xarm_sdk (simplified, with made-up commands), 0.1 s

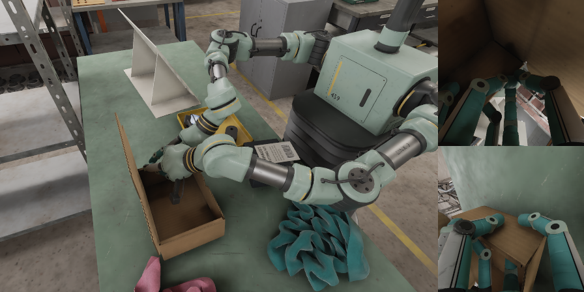R 672 -81 895, 60 -4 -80, -64 57 -52, 24, tips 0 -20 147, 17 11 147, -16 10 147. L 738 -79 939, 50 -67 -55, 86 29 43, 3, tips 0 13 148, -2 2 140, -10 -7 148. Base. Camera 809 388 1460, -36 -61 -71, -87 49 3
right.set_servo_cartesian([672.2, -81.3, 894.8, -147.1, 18.4, -120.3])
right.set_gripper_position(141)
right.move_thumb(0.0, -20.1, 147.0)
right.move_index(17.3, 10.7, 146.6)
right.move_middle(-16.5, 9.5, 146.9)
left.set_servo_cartesian([738.5, -79.0, 939.2, 142.4, 45.7, 79.5])
left.set_gripper_position(15)
left.move_thumb(0.0, 13.3, 147.9)
left.move_index(-1.6, 1.5, 139.9)
left.move_middle(-10.2, -6.9, 148.0)
base.move(0.0, 0.0, 0.0)

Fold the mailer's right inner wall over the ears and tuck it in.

right.set_servo_cartesian([673.6, -82.1, 893.1, -147.3, 18.4, -120.4])
right.set_gripper_position(131)
right.move_thumb(0.0, -18.4, 146.9)
right.move_index(15.9, 9.2, 146.6)
right.move_middle(-16.5, 9.2, 147.0)
left.set_servo_cartesian([738.6, -77.3, 916.7, 144.3, 45.1, 81.0])
left.set_gripper_position(203)
left.move_thumb(0.0, 9.7, 146.5)
left.move_index(47.7, -26.1, 153.9)
left.move_middle(-8.2, -4.7, 146.8)
